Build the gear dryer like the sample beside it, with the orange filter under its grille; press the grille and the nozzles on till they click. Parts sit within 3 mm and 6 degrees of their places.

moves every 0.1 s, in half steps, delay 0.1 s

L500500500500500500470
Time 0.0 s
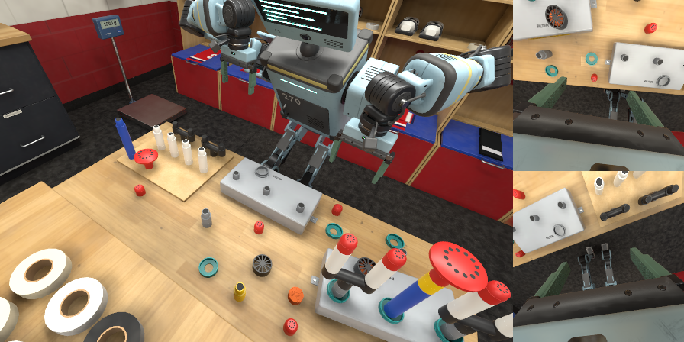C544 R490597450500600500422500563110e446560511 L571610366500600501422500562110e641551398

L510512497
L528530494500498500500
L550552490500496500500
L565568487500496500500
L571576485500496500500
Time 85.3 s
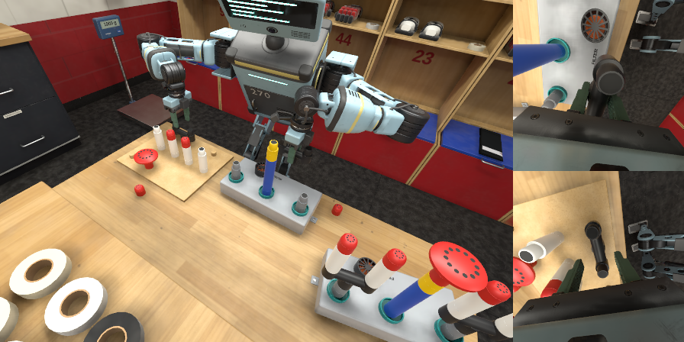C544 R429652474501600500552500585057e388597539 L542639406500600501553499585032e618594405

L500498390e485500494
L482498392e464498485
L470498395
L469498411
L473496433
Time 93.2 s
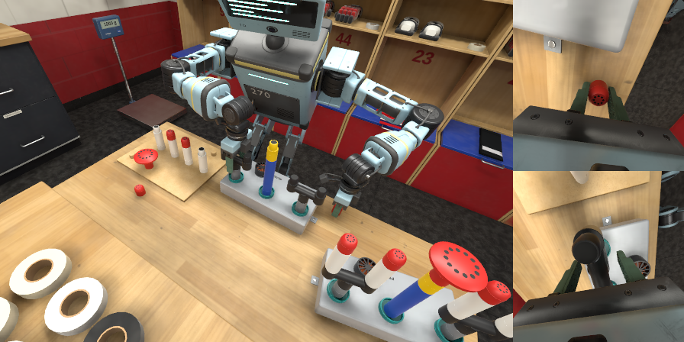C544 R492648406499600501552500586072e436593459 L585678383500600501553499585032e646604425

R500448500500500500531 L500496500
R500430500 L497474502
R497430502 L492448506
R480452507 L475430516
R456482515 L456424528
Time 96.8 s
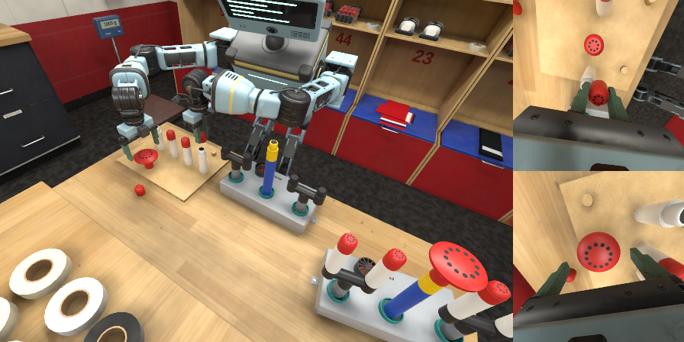C544 R404655428500600500552501585110e393598504 L458642433500600500553500585031e533593416

hold
L500508477500498500500
L501516457
L500520463
L500520483
L499530496e503510498
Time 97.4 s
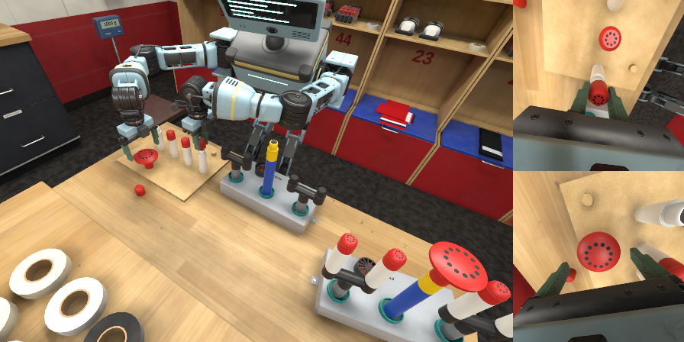C544 R404655428500600500552501585110e393598504 L458645426500600500552500585031e534595415

L500540500e503516498
L502548499e502522499
L500548500
L500540500
R499504498
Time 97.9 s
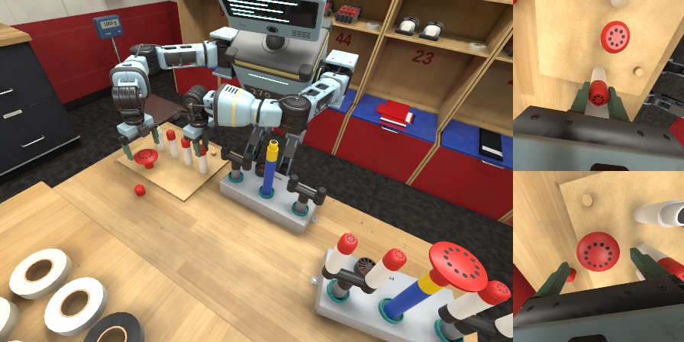C544 R404655428499600499552501585110e393598504 L458653426500600500553500585031e534598415

hold
hold
L502506499
L503478500
L513444500
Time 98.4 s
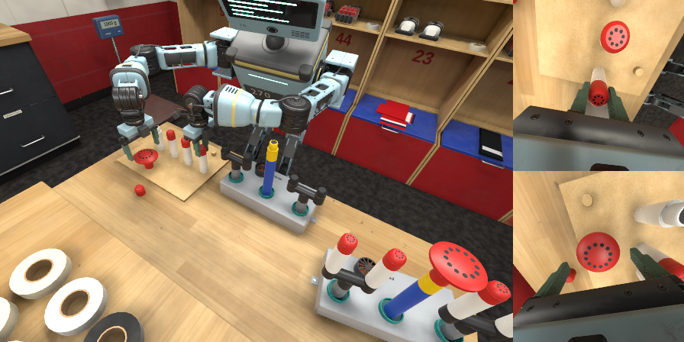C544 R404655428500600500552500585110e393598504 L458652426500600500553500585031e534598415

L525418504500500500500
L550416503e539454476
L570426500e558454467
L581434495
L586438491
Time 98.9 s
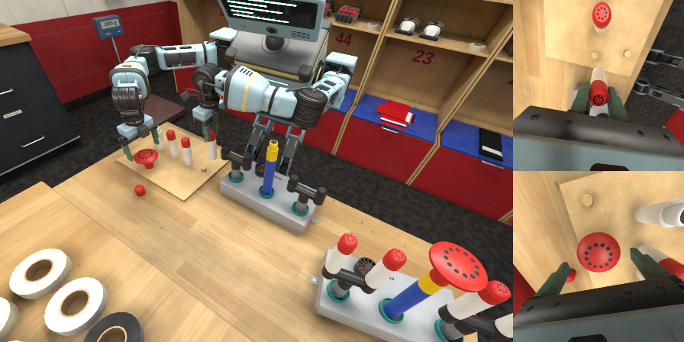C544 R404655428500600500552500585110e393599504 L470633426500600500552500585031e543589410

L589444486
L592446479e588462474
L593450474e591450482
L592452469e589464486
L590456463e593470491
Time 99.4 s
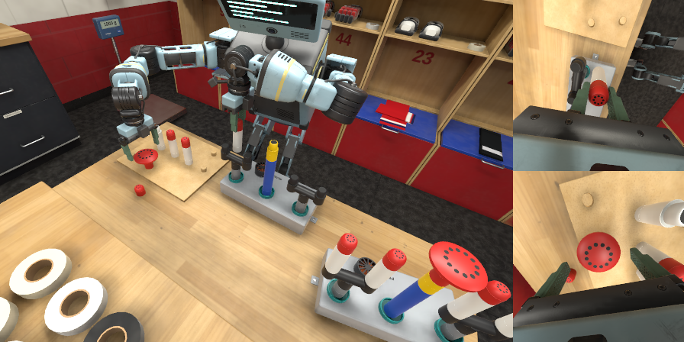C544 R404655428500600500552501585110e393599504 L494618421500600500552500585031e565579402

L589460456e592464499
L587462450e591476502
L585466447e585490504
L583468444e586482511
L582470439e581484515
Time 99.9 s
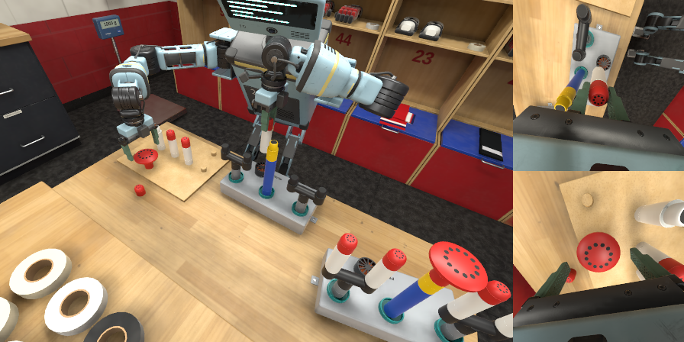C544 R404655428500600500552501585110e393599504 L517608408500600501552499585031e590573401

L579472436e570498513
L577478430e560510510
L572482426e553510511
L570488423e542510509
L565494417e533510508
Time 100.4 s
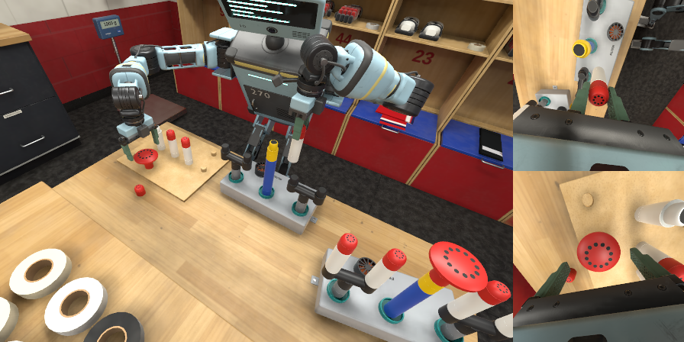C544 R404655428500600500552501585110e393598504 L538602390500600501552499585031e608573405

L557500415e523502508
L542506426e512494506
L529508441e505496504
L514506465
L505502484
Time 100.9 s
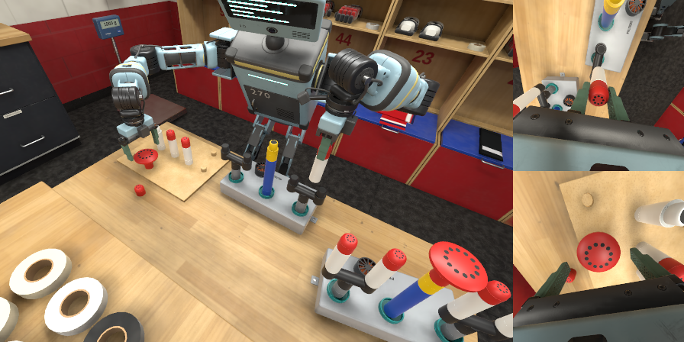C544 R404655428500600500552501585110e393599504 L551603371500600501552499585031e614573407

hold
hold
hold
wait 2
R500518500499500498500 L517508490
R500536500 L534518479500502500500
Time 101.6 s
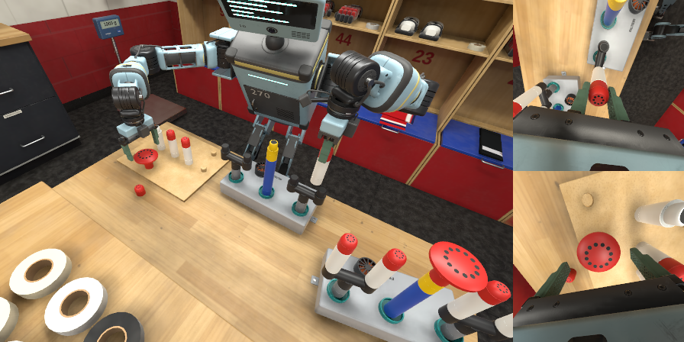C544 R404655428500600499552501586110e393599504 L551603369500600501553500585031e613573406

R500546500 L530520483
R500544500 L514520492
R500534503 L503530498
R500520500 L502538499
L500530500
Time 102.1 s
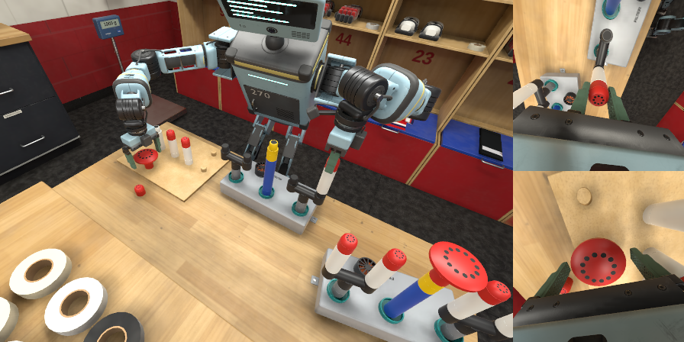C544 R404666428500600499552501585110e393603505 L556610366500600501553499585031e617577407

R500502500 L500518500
hold
hold
L500500500
hold
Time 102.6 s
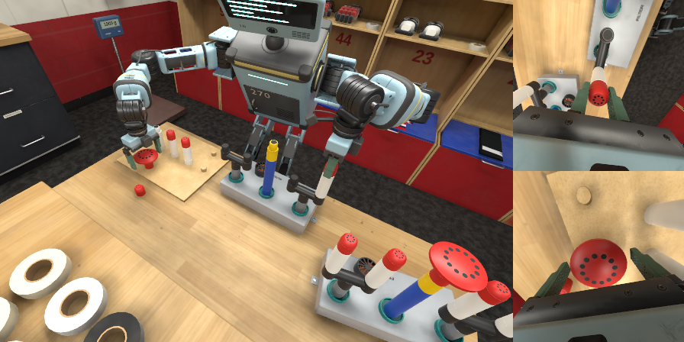C544 R404666428500600499552501585110e393603504 L556613366500600501553500585031e618579407

R500500500500500500471 L500500500500500500518
hold
L500498500
hold
L500494500
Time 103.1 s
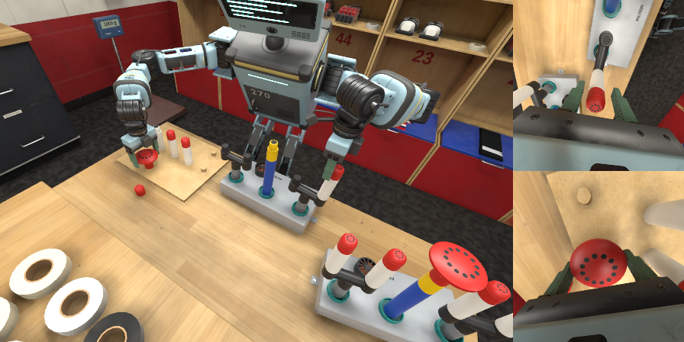C544 R404666428500600499552501585087e393603504 L556613366500600501553500585049e618579407

L500480500
R500496500500500500493 L500462500e492476503
R500478500500500500504 L500438500
R500456500 L504420502
R500446500 L512414503
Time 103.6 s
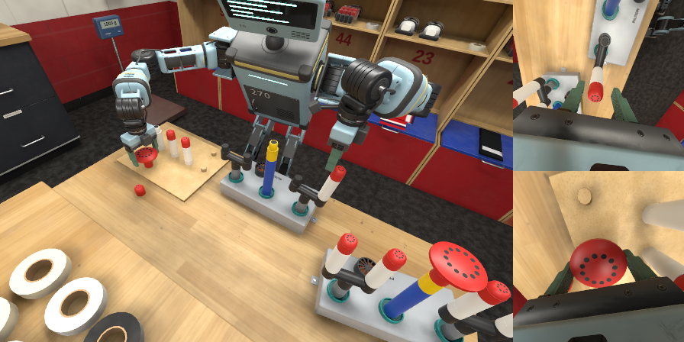C544 R404663428500600499552501585087e393603505 L556603366500600501553500585049e617575407

R500450500 L521418504e494464512
R500468500 L522434506e499460516
R500482500 L519452506e503462518
L512472503e502474513
L506486501e500486507
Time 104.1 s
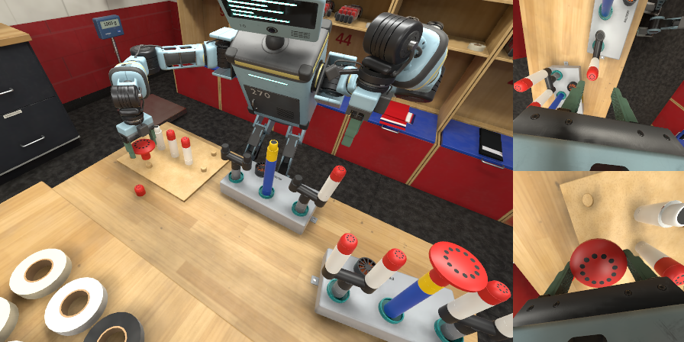C544 R404654428500600499552501585087e393599505 L561585368500600500553500585049e615565410

hold
hold
hold
B500502504
B500508516
B501516533
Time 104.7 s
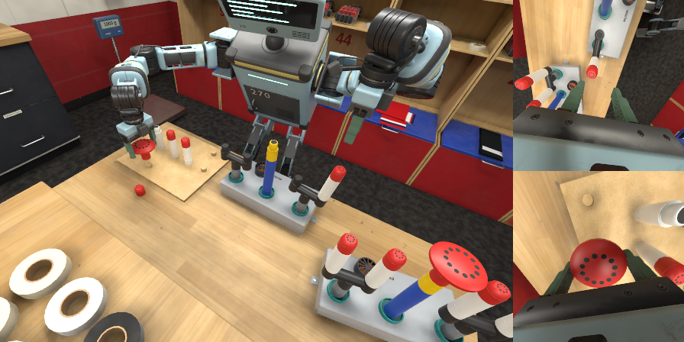C544 R404654427500600499552501586087e393599504 L562584368500600500553500585049e616563411

B501524548
L508502497 B500529557
B500530560
R501498502 B500528556
B500523547
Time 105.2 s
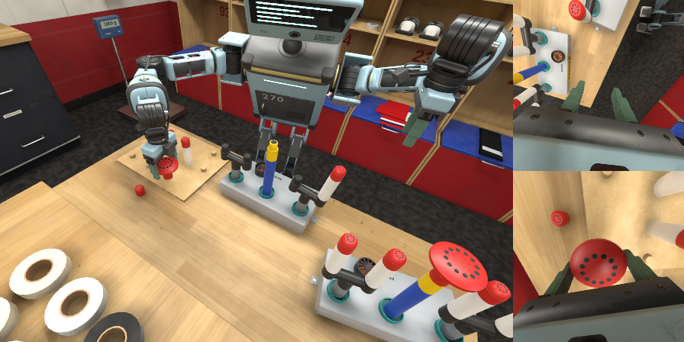C544 R435654400500600499536500593087e411599474 L601584369500600501537500593049e646563422

B500517534
B500508518
hold
hold
hold
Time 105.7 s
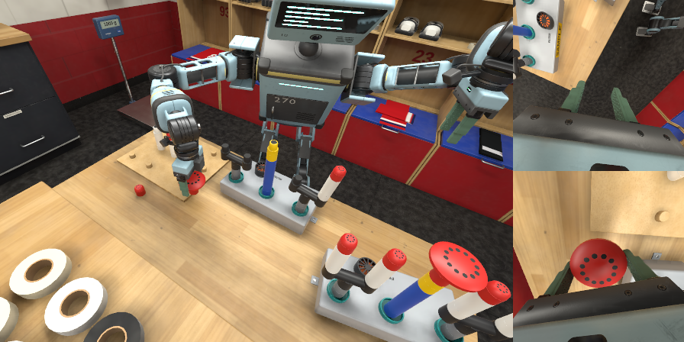C544 R456654387500600499525501597087e424599458 L625584374499600500527500596049e664563431

hold
hold
hold
hold
R516480501500502500500
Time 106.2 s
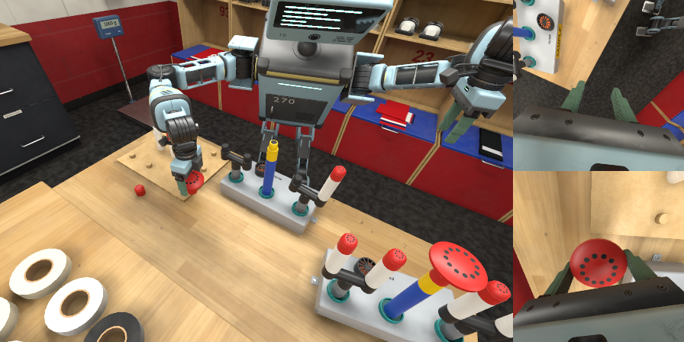C544 R456654387501600499526501597087e424599458 L624584374500600500527500596049e663563431

R531460502500506500500
R548438501500508500500
R558428504500508500500
R562422503500510500500
R564422502502510499500
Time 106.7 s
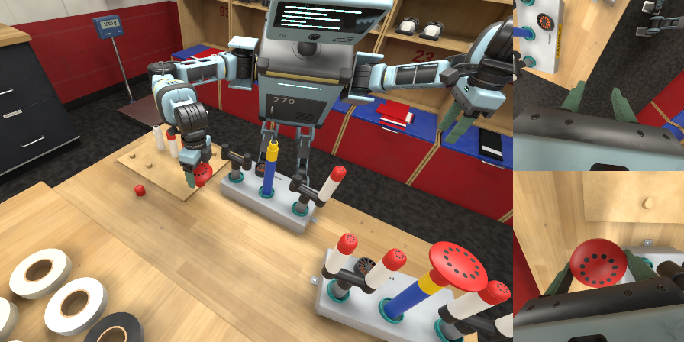C544 R465642388500600499531501595087e426594455 L624584374500600500527500596049e663563431

R564422502500510500500
R562420503500510500500
R562422503500510500500e537452475
R563422501500512500500e542442476
R563422501500512500500e544434482
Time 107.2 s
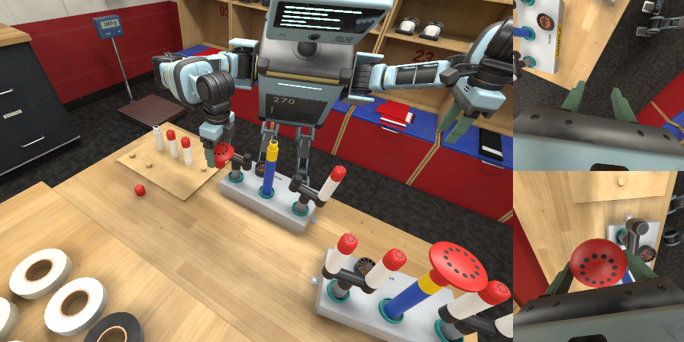C544 R482621389500600499540501592087e435584448 L624584374500600500527500596049e663564431

R564422502500510500500
R564424502500510500500e551442485
R562426503502510499500e553438491
R552436503500508500500
R538454501500506500500
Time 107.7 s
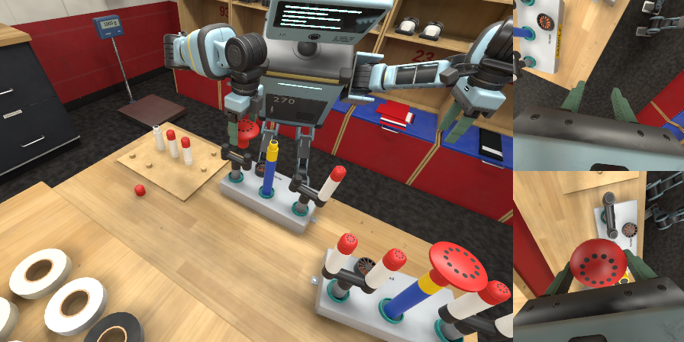C544 R499600389500600500549500587087e448567444 L624584374500600500527500596049e663563431

R523474500
R510488500
hold
hold
hold
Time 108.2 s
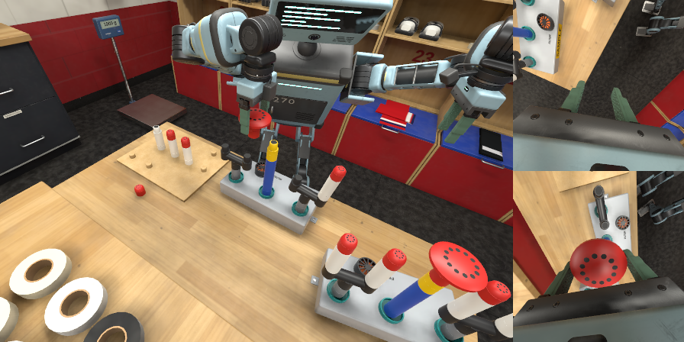C544 R505593390500600500552500586087e454563442 L624584374500600500527500596049e663563431

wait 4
R500500503
hold
hold
hold
R532502499
R562506496500502500500
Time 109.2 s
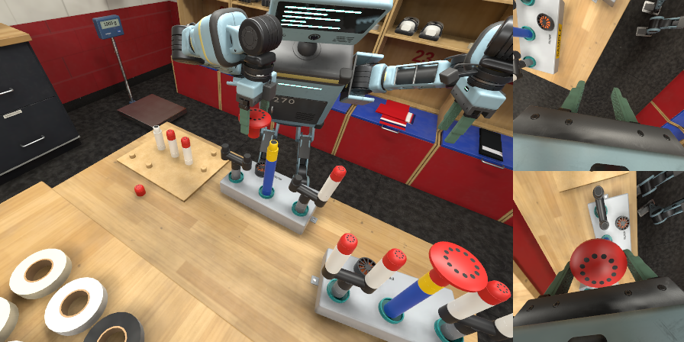C544 R505593390500600500552500586087e453563443 L624584374500600500527500596049e663563431

R569508496
R558508497
R534512499499500498500
R514518499
R503530500
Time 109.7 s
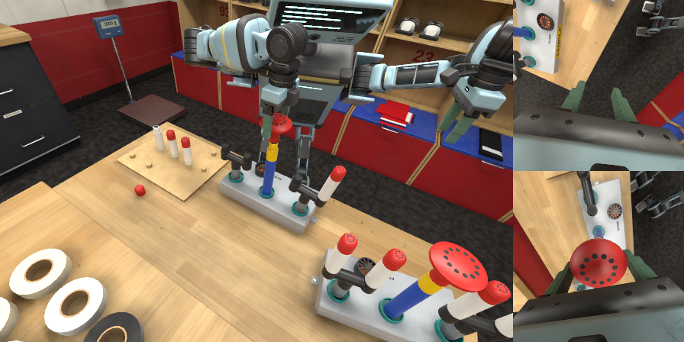C544 R519596389500600499552500585087e463563438 L624584374500600500527500596049e663563431

R500538500
R499532498
R499520498
hold
hold
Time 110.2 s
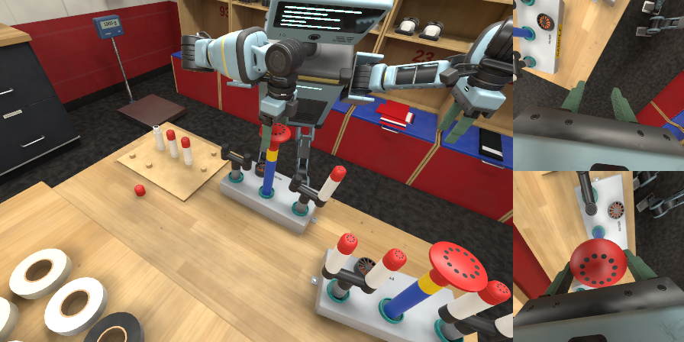C544 R519603389501600499552500585087e461566437 L624584374500600500527500596049e663563431

R500502500500500500517
R500500500
hold
R500494500
R500474500e508478507
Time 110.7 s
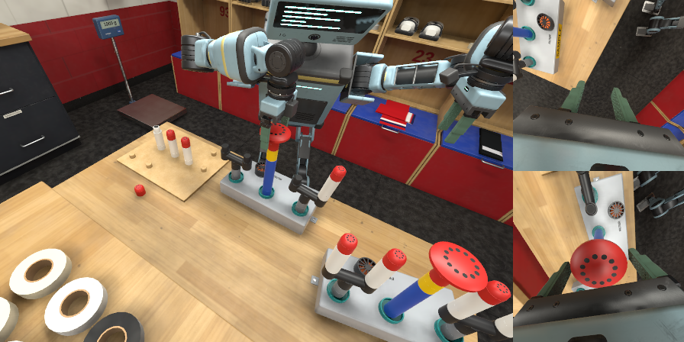C544 R519603389501600499552500585104e461567437 L624584374500600500527500596049e663563431

R498454504e509474508
R486446511e498474514
R467454519
R439474535
R420498550
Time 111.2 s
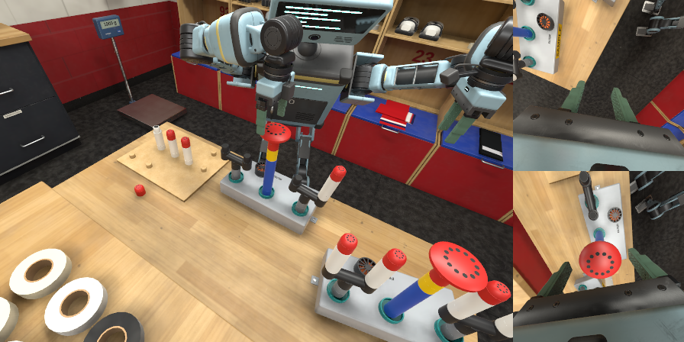C544 R515592392501600499552500585104e460561440 L624584374500600500527500596049e663564431

R411516554
R412530553
R414540552
R417546552
R420552550e428534561
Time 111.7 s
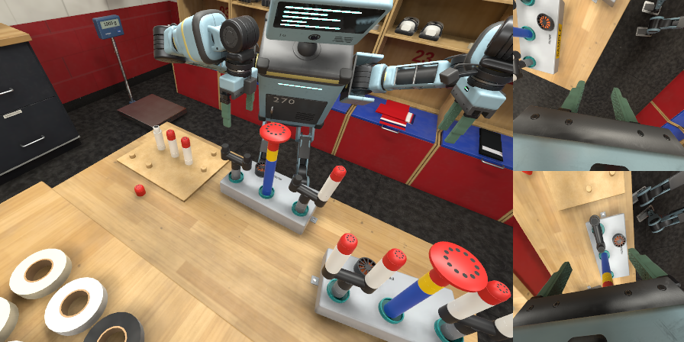C544 R491599407501600499552501585104e436567453 L624584374500600500527500596049e663563431

R423558547e435536563
R426562548501500502500e441542564
R427566546e446544568
R428566544
R426566545
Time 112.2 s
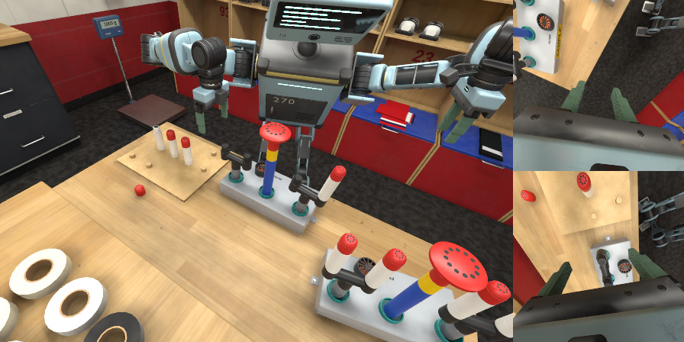C544 R471616420500600499552500585104e419578471 L624584374500600500527500596049e663564431

R426564545
R426564545
R425562546
R425558543
R435548536
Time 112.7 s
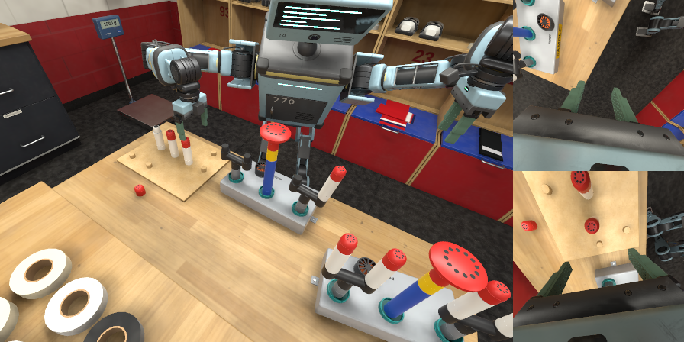C544 R451633432501600499552500585104e408590493 L624584374500600500527500596049e663564431

R451536529
R470522517
R488510507
R496502501
hold
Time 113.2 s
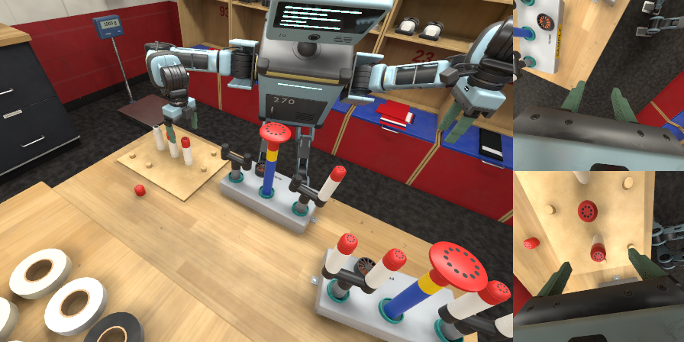C544 R441640437500600499552500585104e407595506 L624584374500600500527500596049e663564431

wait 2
R502518499501500502460
R503536498501498502460
R502546499500498500460
R500544500500500500500
R500534500
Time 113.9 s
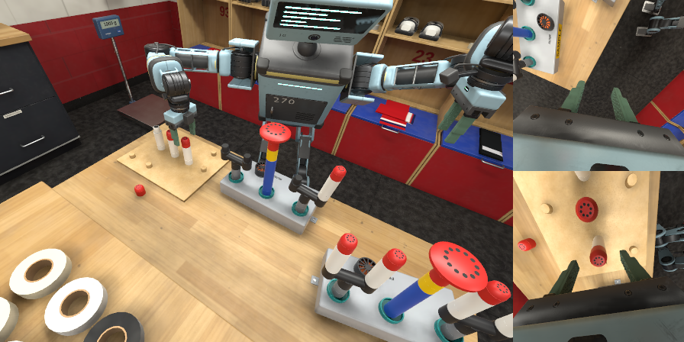C544 R441646437500600500551500586068e407596505 L624584374500600500527500596049e663564431

R500520500
R500508500
hold
hold
R500500500500500500460
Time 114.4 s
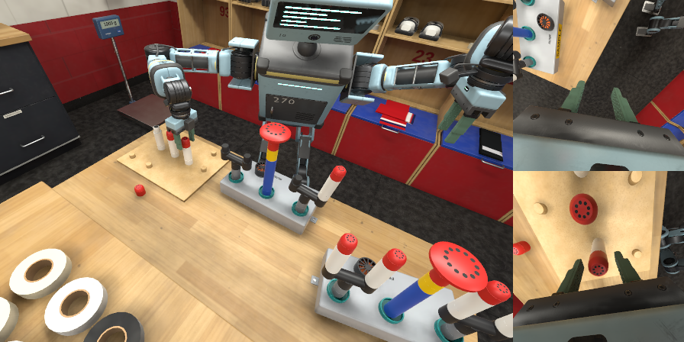C544 R442651437500600500552500586057e407597505 L624584374500600500527500596049e663564431

R500500500500500500460
R500500500500500500460
R500500500500500500463
hold
hold
R500496500
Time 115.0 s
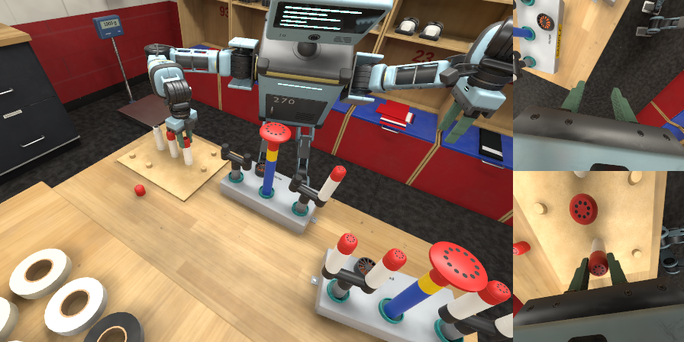C544 R442651437500600500552500586032e407597506 L624584374500600500527500596049e663564431

R500476500
R503452498
R516432488e502478479 Le500498500
R529422476
R539416469
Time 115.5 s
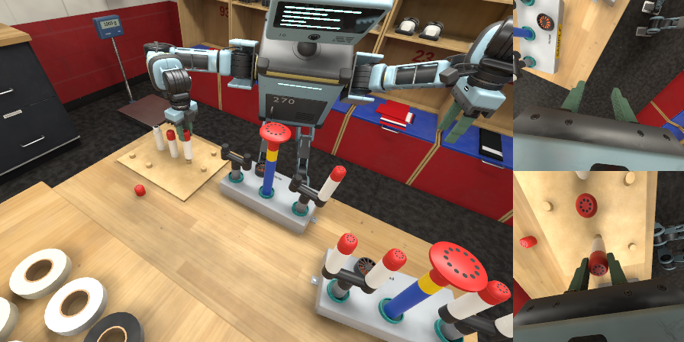C544 R444640435500600500552500586032e407595504 L624584374500600500527500596049e663563431

R545416467
R549416466
R552418466
R557422465e527452435
R562426466
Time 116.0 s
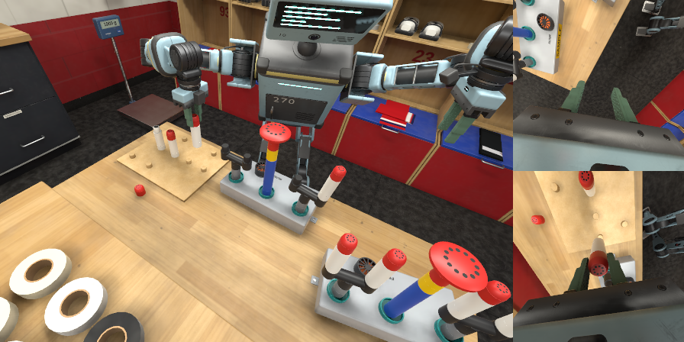C544 R456618426499600500552500586032e411586486 L624584374500600500527500596049e663563431

R568432467
R575442464
R582456459
R587470456e557458433
R586486451
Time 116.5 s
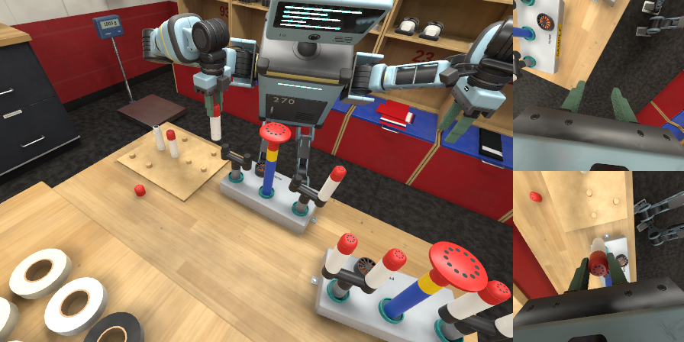C544 R476602416499600501552500586032e422573468 L624584374500600500527500596049e663563431

R585496450
R571504455
R552506466
R530506480
R513502490
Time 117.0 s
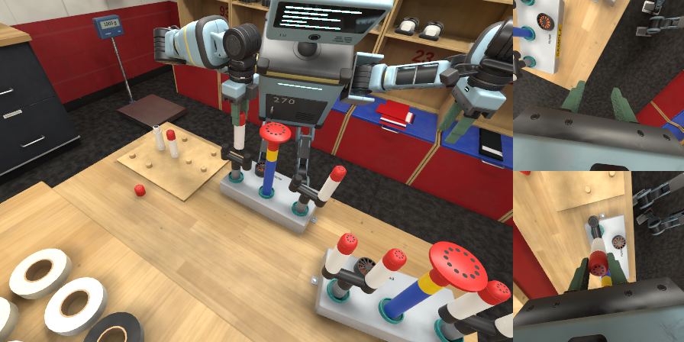C544 R495602405499600501552500586032e437568452 L624584374500600500527500596049e663563431

hold
hold
R500500500
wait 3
R519506488
R535514477501502502500
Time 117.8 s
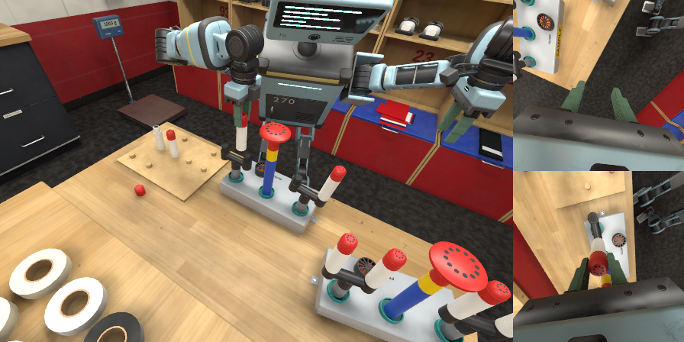C544 R496602404499600500552500586032e438568451 L624584374500600500527500596049e663563431

R530518480
R514520489
R503528498
R498538501
R498532501
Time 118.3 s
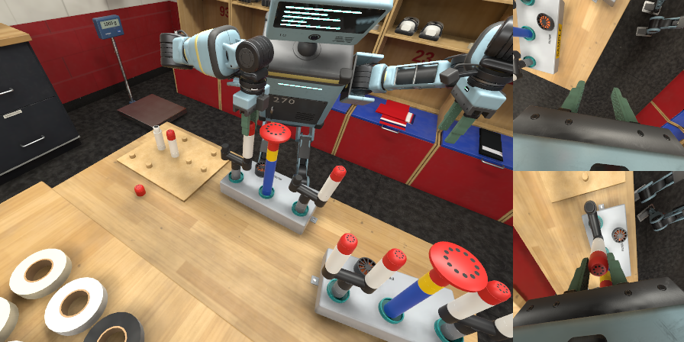C544 R502607400499600501552500585032e443569446 L624584374500600500527500596049e663563431

R500518500
hold
hold
hold
R500498500500500500525
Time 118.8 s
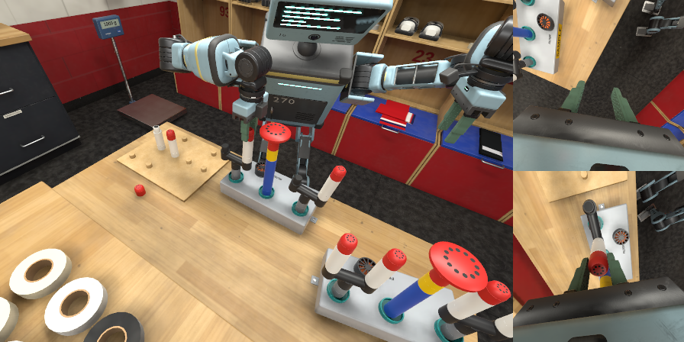C544 R501612401499600501552500585032e442572446 L624584374500600500527500596049e663563431

Re500494503
R500498500
R500494500
R500478500
R498466501
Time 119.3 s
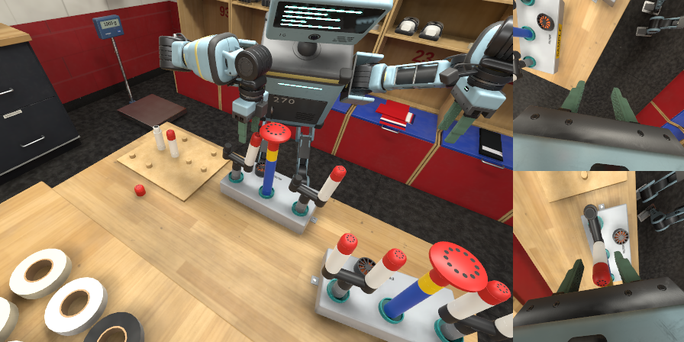C544 R501611401499600501552500585057e442571446 L624584374500600500527500596049e663563431

R488474511
R472494523
R445514541
R426528555
R417536562e420528574
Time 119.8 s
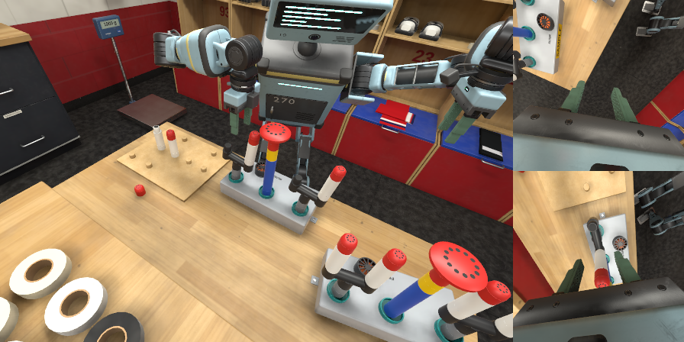C544 R493608407499600501552500585057e436570451 L624584374500600501527500596049e663563431

R417538562e424530582
R417540562500500500500e432536583
R415540560e438538588
R415540560
R414540559
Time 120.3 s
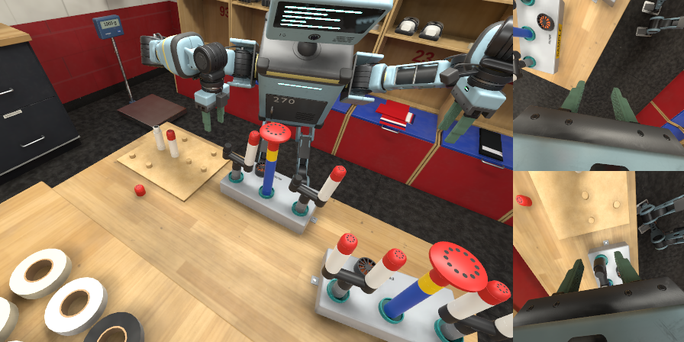C544 R470619424499600500552500585057e417579473 L624584374500600500527500596049e663563431

R413542557
R411542554500500500500
R407542546
R405542540
R406542538
